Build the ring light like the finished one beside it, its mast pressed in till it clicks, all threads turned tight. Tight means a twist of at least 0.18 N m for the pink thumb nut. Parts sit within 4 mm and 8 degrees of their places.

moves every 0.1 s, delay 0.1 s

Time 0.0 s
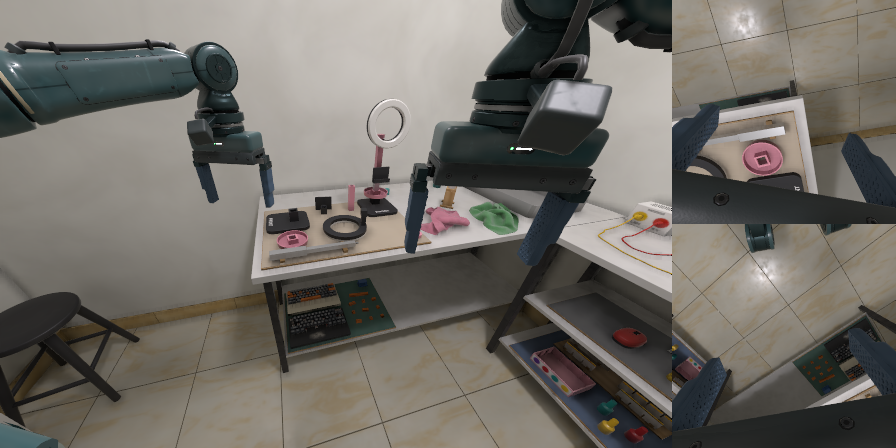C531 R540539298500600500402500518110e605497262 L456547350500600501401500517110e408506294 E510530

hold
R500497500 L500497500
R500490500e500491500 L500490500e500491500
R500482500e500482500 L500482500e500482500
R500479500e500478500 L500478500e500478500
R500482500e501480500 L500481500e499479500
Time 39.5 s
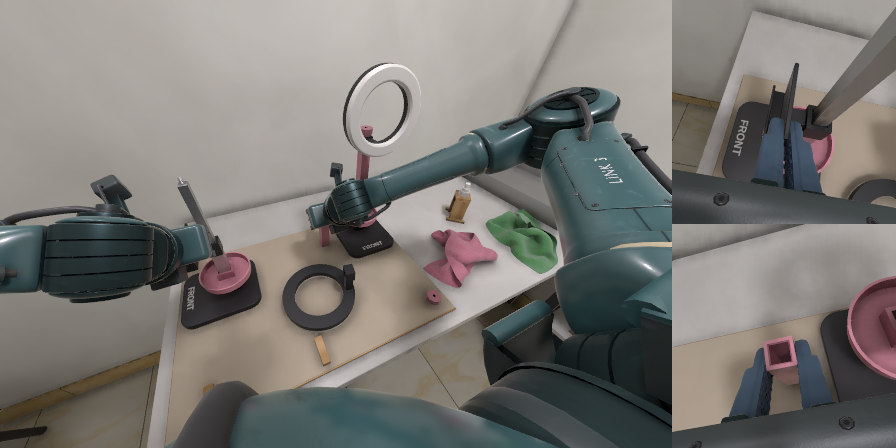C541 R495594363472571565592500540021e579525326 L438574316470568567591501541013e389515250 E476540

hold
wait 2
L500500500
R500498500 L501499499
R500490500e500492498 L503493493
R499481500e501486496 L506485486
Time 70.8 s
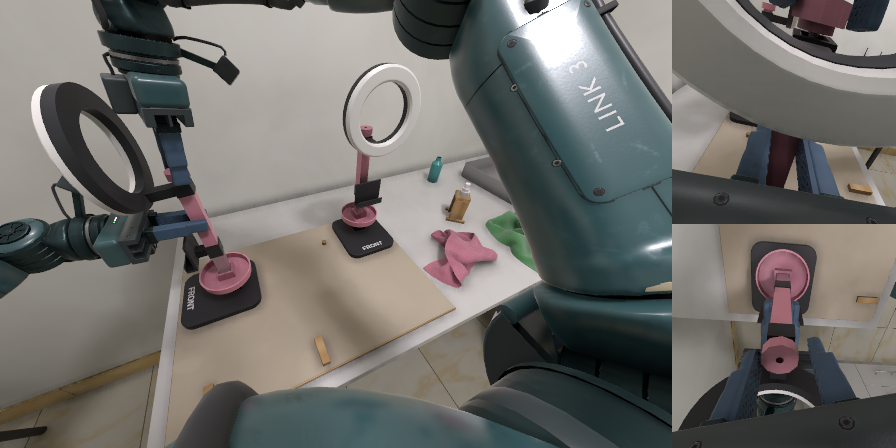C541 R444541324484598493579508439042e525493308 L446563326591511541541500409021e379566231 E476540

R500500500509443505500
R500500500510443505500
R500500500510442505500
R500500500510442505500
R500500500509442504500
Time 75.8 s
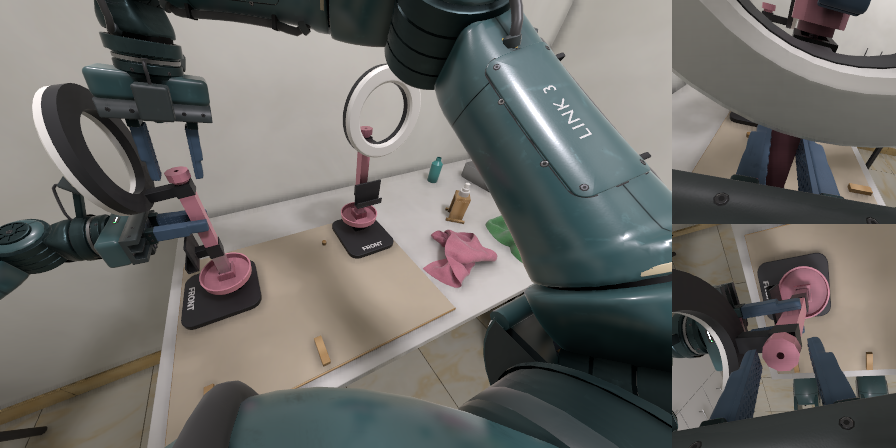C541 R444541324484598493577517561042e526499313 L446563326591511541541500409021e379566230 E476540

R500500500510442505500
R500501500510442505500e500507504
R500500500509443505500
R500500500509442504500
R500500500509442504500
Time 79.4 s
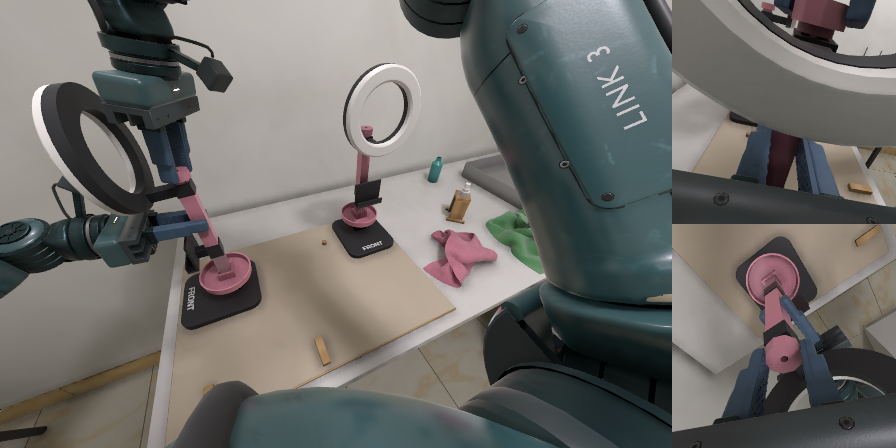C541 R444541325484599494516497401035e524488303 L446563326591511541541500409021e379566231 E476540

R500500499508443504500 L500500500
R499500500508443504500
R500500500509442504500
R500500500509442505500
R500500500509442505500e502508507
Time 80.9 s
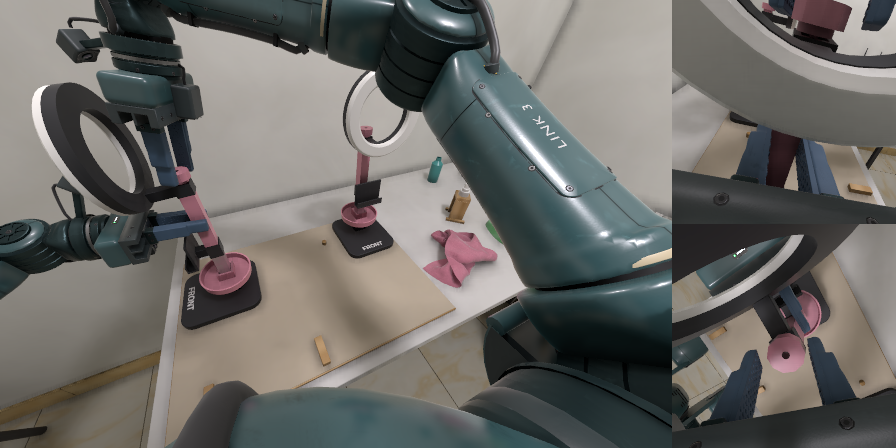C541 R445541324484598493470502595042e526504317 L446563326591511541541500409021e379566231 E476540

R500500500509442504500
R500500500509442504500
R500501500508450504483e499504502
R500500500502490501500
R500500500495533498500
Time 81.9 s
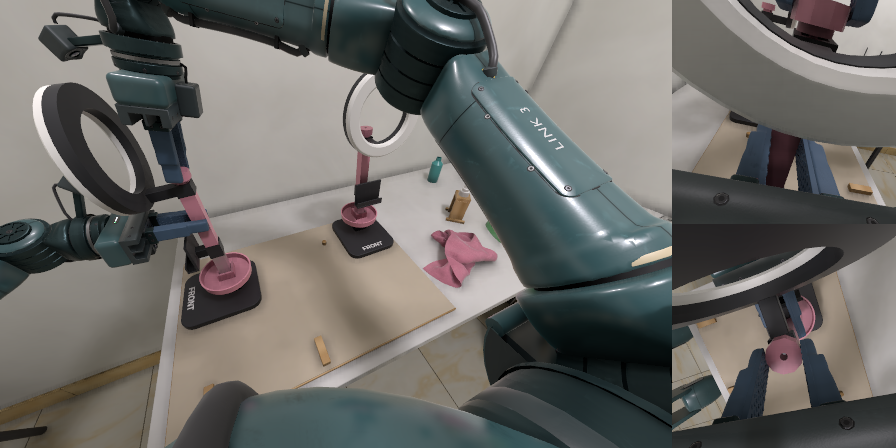C541 R444541325483598494494505600030e526503316 L446563326591511541541500409021e379566231 E476540

R501502498489559495500
R501502498489559495500
R501502498489559495500
R500502498489559495500
R500502498489559496500
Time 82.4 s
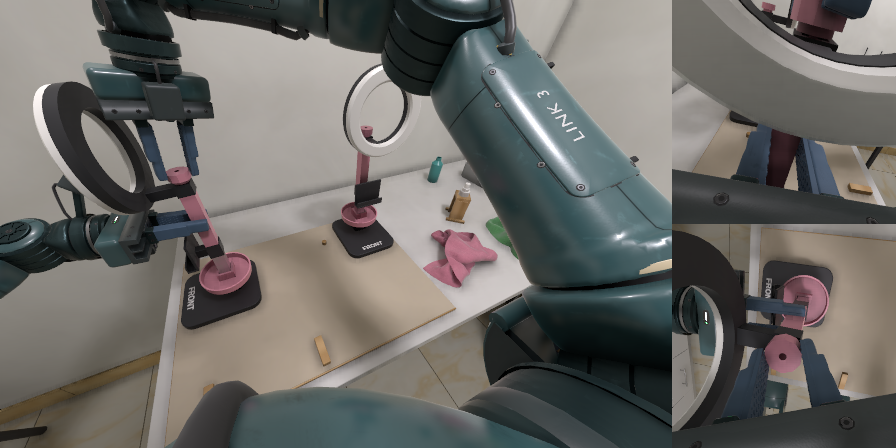C541 R444541325484599494585517550030e526498312 L446563326591511541541500409021e379566231 E476540

R500502498489560496500e500489492
R501502498489560495500
R501502498489559494500
R501502499489559494500
R501503499490559494500
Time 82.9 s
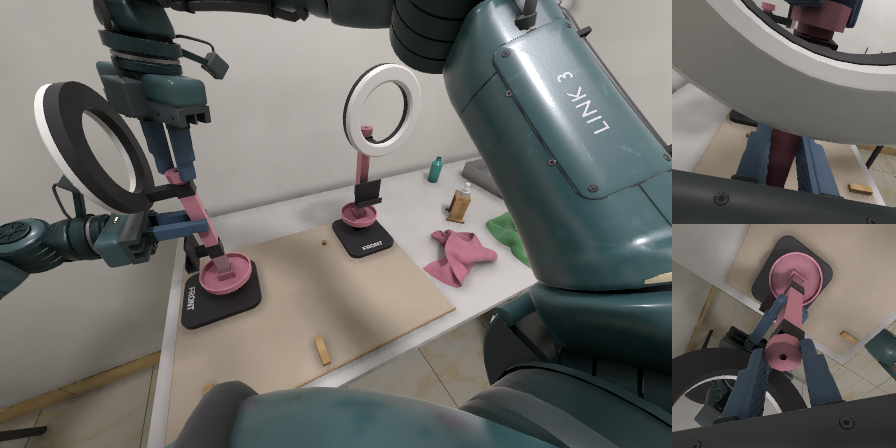C541 R444541325483598493583510445030e525493308 L446563326591511541541500409021e379566231 E476540

R501503498490559494500
R501503498489560494500e496489487
R502502498490556495500
R502502498493535496500
hold
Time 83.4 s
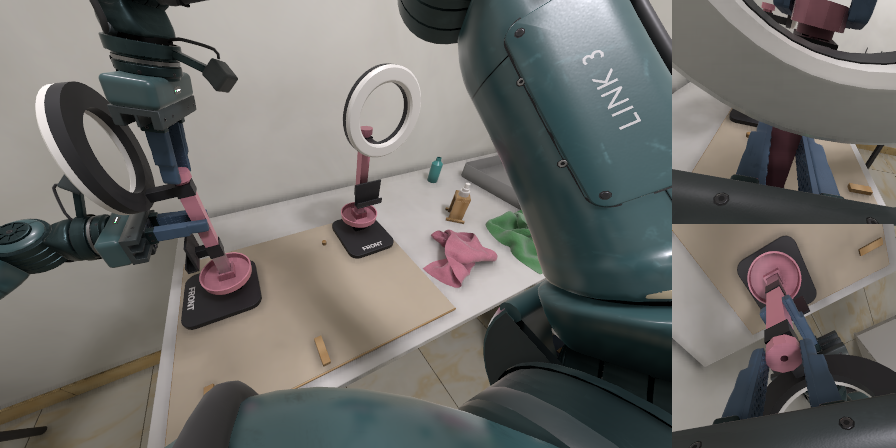C541 R444541325483598495505496400029e524488303 L446563326591511541541500409021e379566231 E476540

hold
R502501497498501499500
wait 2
R501501498502477501513
R502501498506453503500
R501501499508443504500
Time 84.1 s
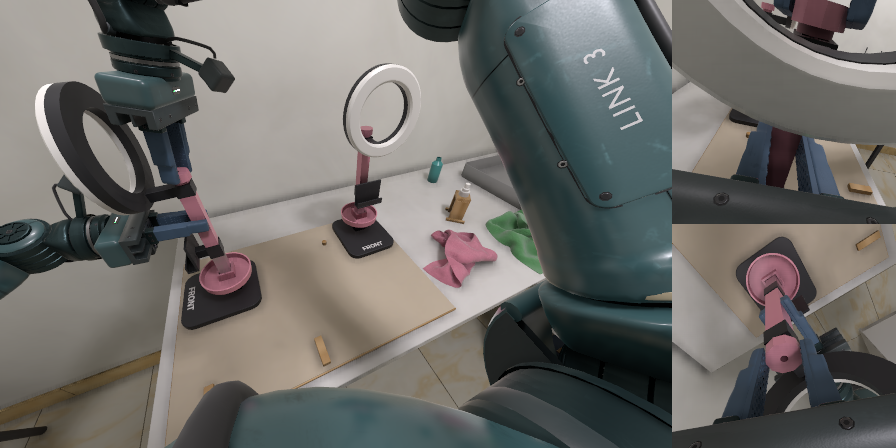C541 R444542325484598494526498403037e525490305 L446563326591511541541500409021e379566231 E476540

R500500500509442504500
R499500500509442504500
R500500500509442504500
R500500500509442505500e501508507
R500500500509442505500
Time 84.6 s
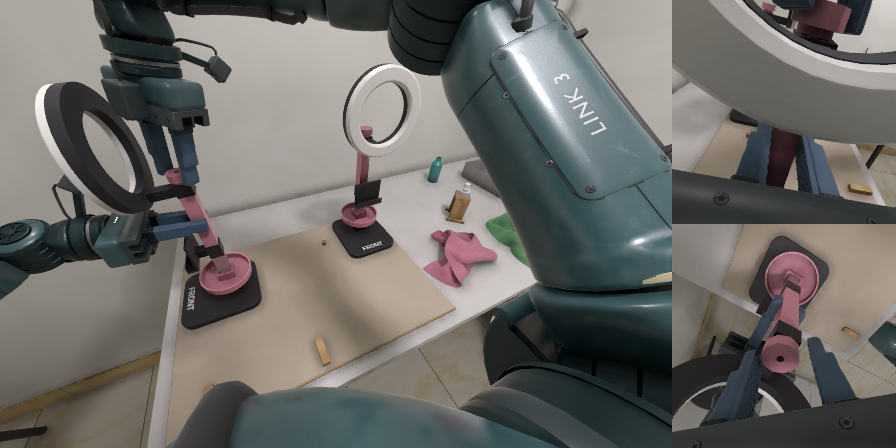C541 R444542324484599493597514478042e525496310 L446563326591511541541500409021e379566231 E476540

R500500500510442505500
R500500500510442505500
R500500500509442505500
R500500500509442504500
R500500500510442505500
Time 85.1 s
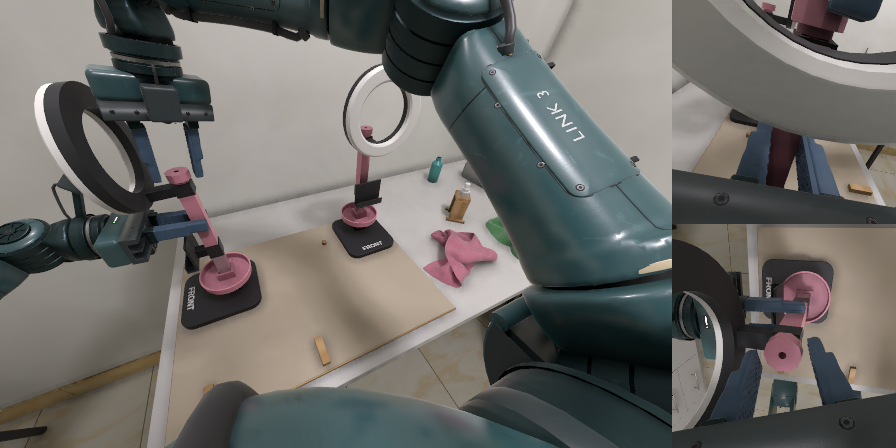C541 R444542324484598493562516577042e526501314 L446563326591511541541500409021e379566231 E476540

R500500500510442505500e500506504
R500500500509442505500
R500500500509441504500
R500500500510442504500
R500500500510442505500
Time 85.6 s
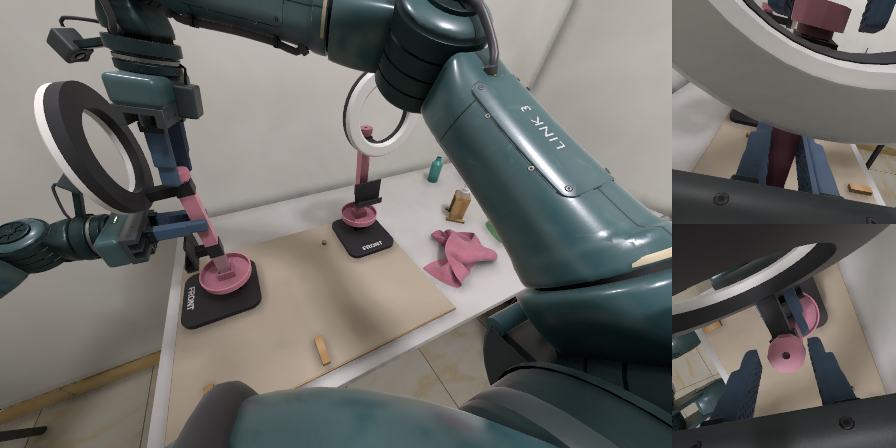C541 R444541325484599493460500592042e525505317 L446563326591511541541500409021e379566231 E476540

R500500500509442505500
R500501500508450504483
R500500499502490500500
R500500500494533497500e501493497
R501500499490554495500
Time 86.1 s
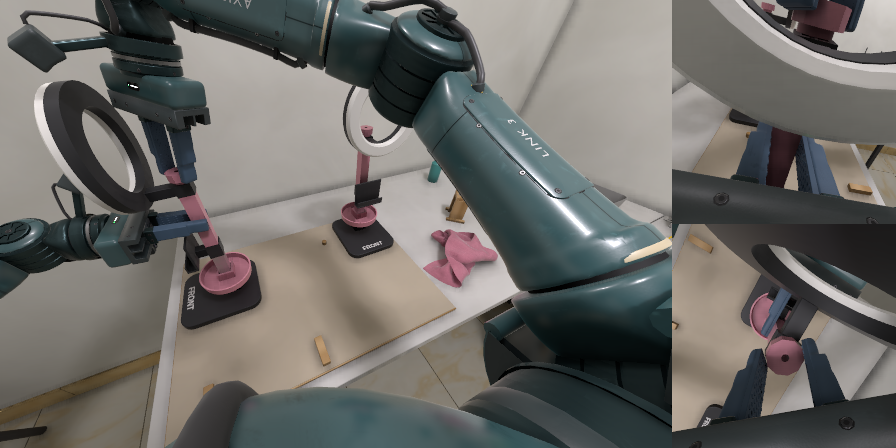C541 R444541325484598494415489552031e525507318 L446563325591511540541500409021e379566231 E476540

R502501499490558495500
R501501498490559495493
R502501498490560494504
R501501498489560494500
R501501498488560495500e500489493
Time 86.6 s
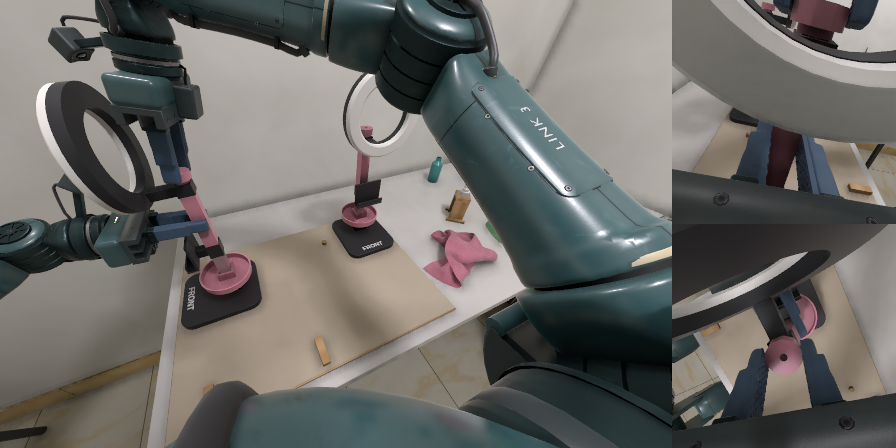C541 R444541325484599495505506600030e525503315 L446563326591511541541500409021e379566231 E476540

R501501498488560495500
R501502498489560495500
R501502498489559495500
R501502498489559495500
R501502498489559495500
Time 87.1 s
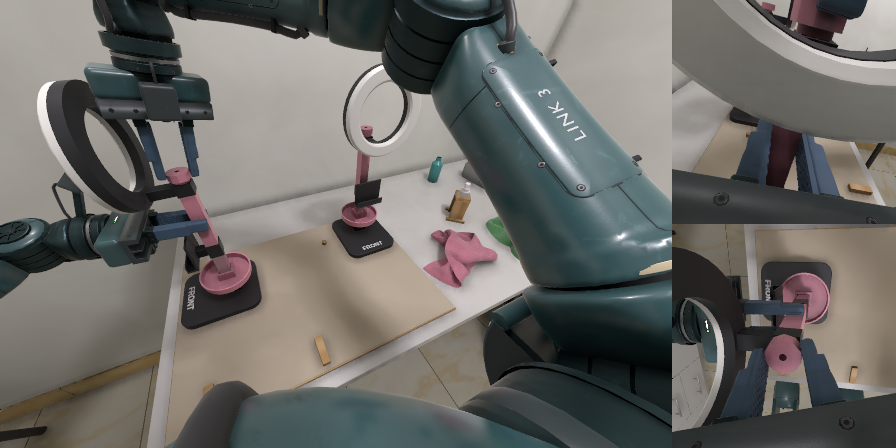C541 R444541325484598494590517540031e526497312 L446563326591511541541500409021e379566231 E476540

R501502498490559495500
R501502498490560494500
R501502498489560494500e497488488
R501503498489560494500
R501503498490559494500
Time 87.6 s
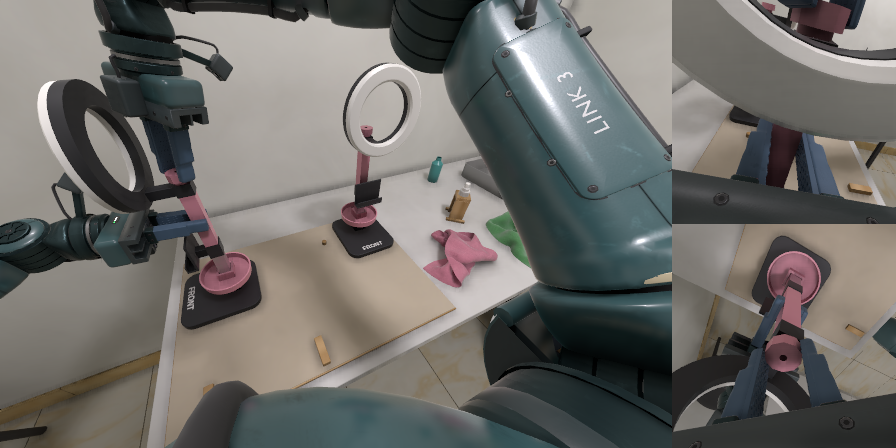C541 R444541325483598493577509436030e525492307 L446563326591511541541500409021e379566231 E476540

R501503498490559494500
R501502498490555495504
R501502498492535496500
R501501497496514498500
hold
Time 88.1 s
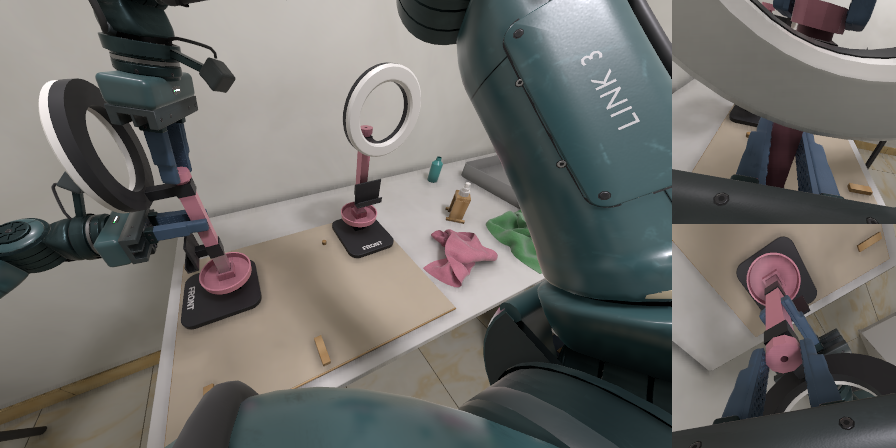C541 R444541325484599494504495400029e524489303 L446563326591511541541500409021e379566231 E476540

hold
R501501498
hold
hold
R501501498502478501513
R501501498506455503500
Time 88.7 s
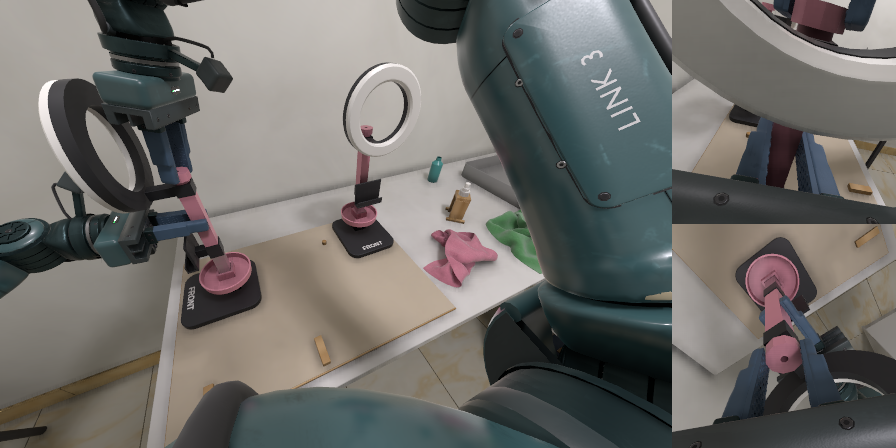C541 R444541325484599494515497401031e524489304 L446563326591511541541500409021e379566231 E476540

R501500498507446504500
R501500500508445504500
R500500500509445504500e502507508
R500500500509445504500
R500500500509445504500
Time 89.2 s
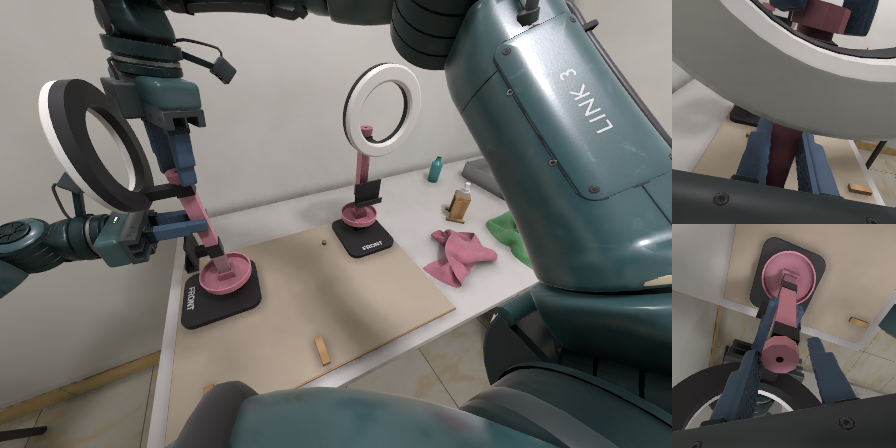C541 R444542324484599493592512462042e525494309 L446563326591511541541500409021e379566231 E476540

R500500501509445505500
R500500500509444505500
R500500500509444504500
R500500500509445504500
R500500500509445504500e500507505
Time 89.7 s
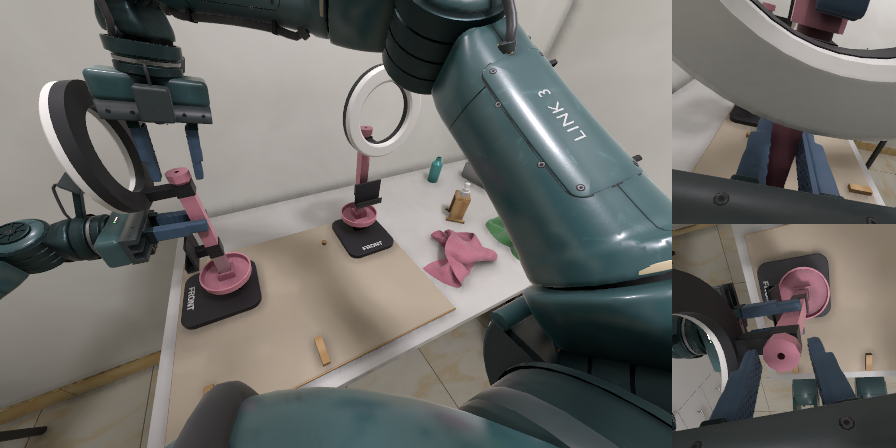C541 R445542325484599493577516561042e526500314 L446563326591511541541500409021e379566231 E476540

R500500500509445505500
R500500500508445505500
R500500500509445504500
R499500500509445504500
R500500500509444504500
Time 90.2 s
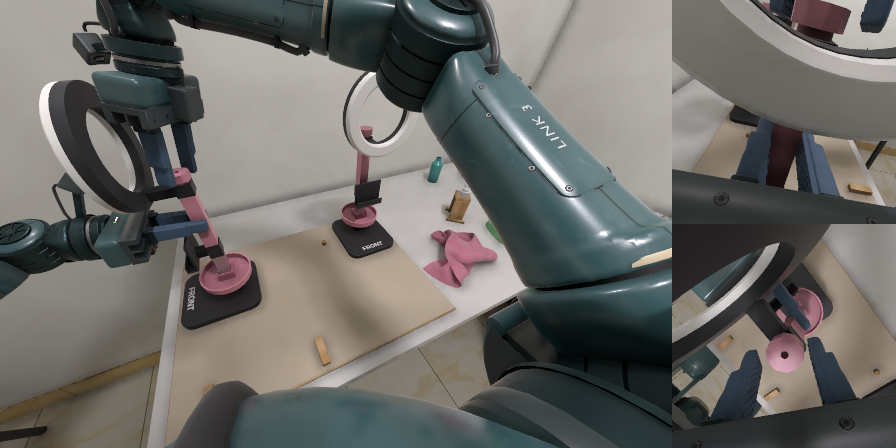C541 R444542324484599493485505599042e525505317 L446563326591511541541500409021e379566231 E476540

R500501500508449504460e500505502
R500500500505468503460
R500500500502488501461
hold
R500499498500504500500
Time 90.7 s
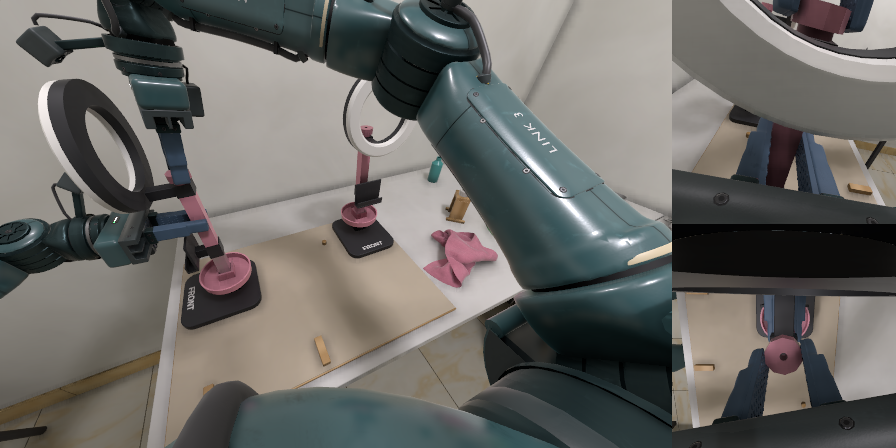C541 R444542325484598493440496580030e525506317 L446563325591511540541500409021e379566230 E476540

R500500498496523498500
R500500498493544496500
R501500497491554495500
R501500498489556496500
R500500498488557496500
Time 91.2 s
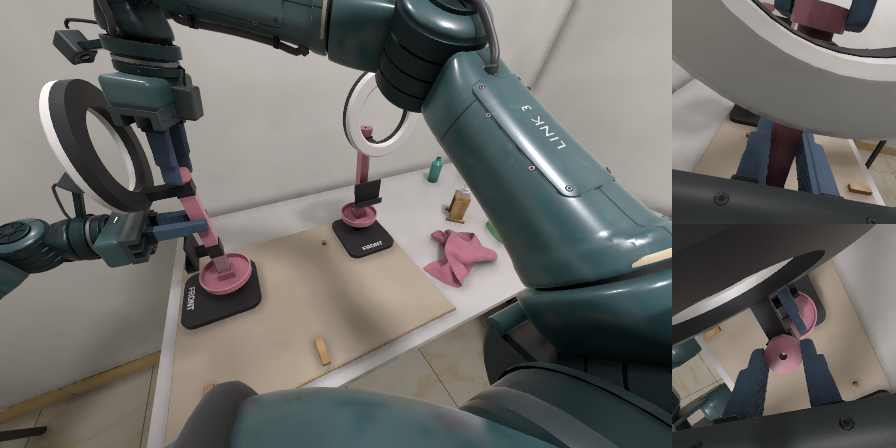C541 R444542325484599495509506599030e526503316 L446563326591511541541500409021e379566231 E476540

R500501498489557496500
R499501498489556496500e500490493
R500501499489555496500
R500501499489555497500
R500501499490556497500
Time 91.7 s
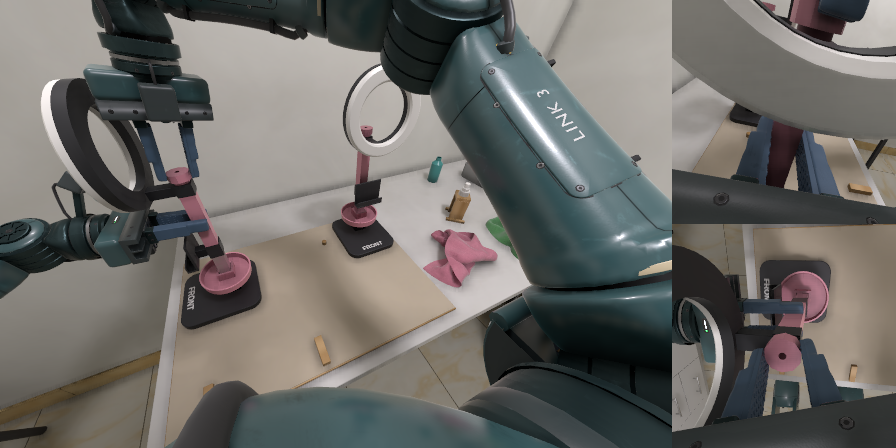C541 R444541325484599494590517540030e526498312 L446563326591511541541500409021e379566231 E476540

R500502499490556496500
R500502499491555495500
R501502500491555495500
R501502499490556495500
R502502499490556494500e497489489
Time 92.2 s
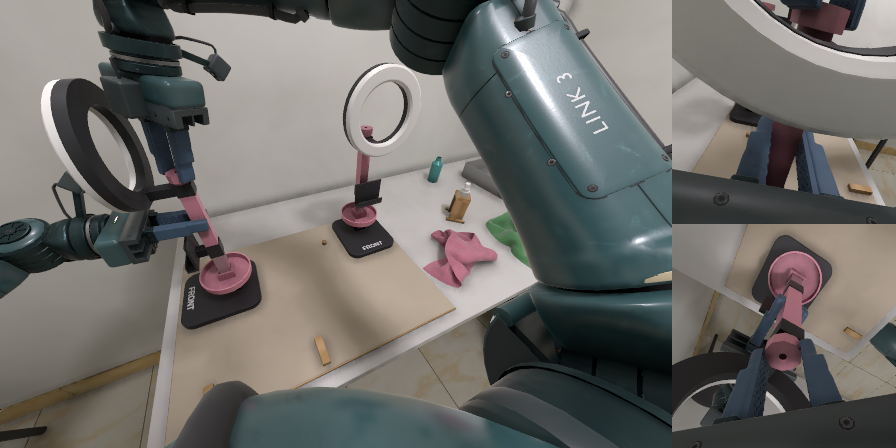C541 R444541325483598494580510441029e526493309 L446563326591511541541500409021e379566231 E476540

R502503499490555494500
R502503499490555494500
R502502498490552495500
R502502498493533496500
R502501498496513498500
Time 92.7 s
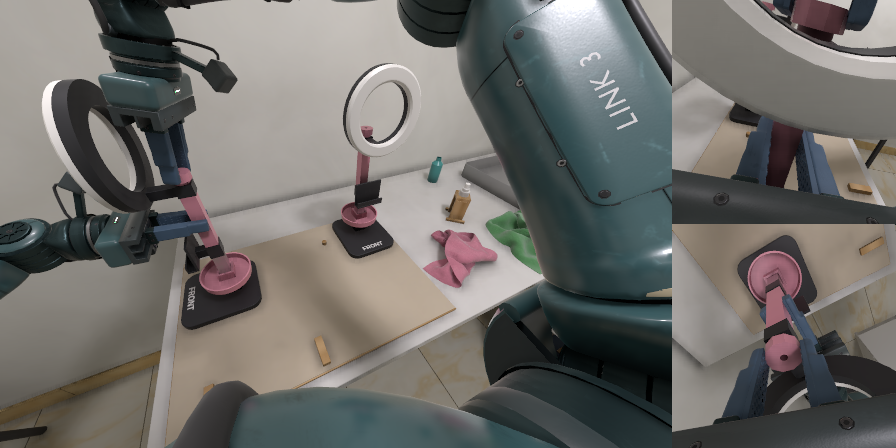C541 R444542325483598495505496400029e524489303 L446563326591511540541500409021e379566231 E476540

hold
R502501498497501499500
hold
R502501497497500499515 L499500500500500500518
hold
hold
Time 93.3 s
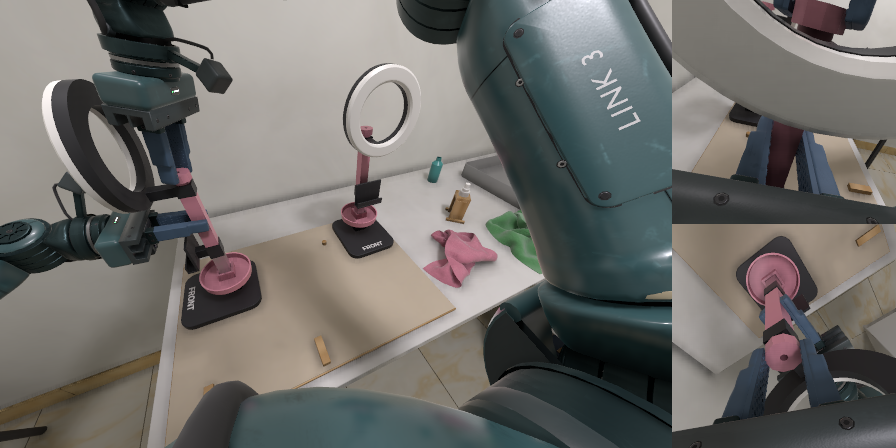C541 R444542324484599494503495400037e524489303 L446563326591511540541500409030e379566231 E476540

hold
R501499501 L499500499
R502490501 L491499495e500505494
R504479502 L480497491e499507488
R511467505 L467497486e497506482
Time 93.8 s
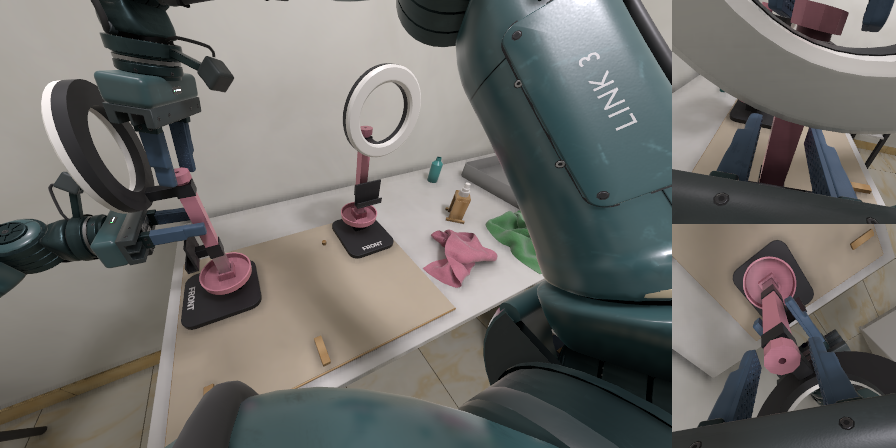C541 R445539325484598493502493400044e524488303 L443563324591511540541500409039e378568228 E476540

R520462509500500501500 L456496482499499499500e495502477
R527464512 L448496479e495500475
R531470514500500500500 L444497478499499498500e497501476
R527478512 L448500478499500499500e498500481
R520485509500500499500 L456502479501501501500e499502488
